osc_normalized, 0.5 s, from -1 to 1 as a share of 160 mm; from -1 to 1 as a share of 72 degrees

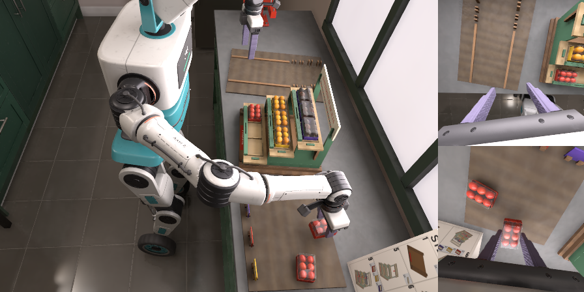R 638 -330 900, 20 7 -98, -34 94 0, 50. L 330 350 1029, 0 0 -100, 34 -94 0, 86. Base. Camera 331 -782 1816, -5 61 -79, 99 13 4

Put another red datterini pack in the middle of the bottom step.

[-0.524, 0.339, 0.290, 0.000, -0.002, 0.207, 0.25, 0.000, 0.000, 0.000, 0.000, 0.000, 0.000, -0.35, 0.000, 0.000, 0.000]
